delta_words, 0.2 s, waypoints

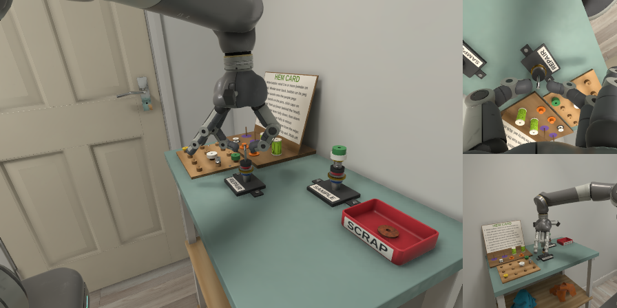R 13 210 528, 0 100 0, -96 0 29, 23, tips 0 -25 158, 30 119 162, 0 21 160, -30 118 162. Base. Camera 300, -3 38 92, 100 8 0

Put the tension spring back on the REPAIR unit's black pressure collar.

R left 8 up 31 away 10 ccw 3t500501500i500505496m500500500r500506495 B500500500
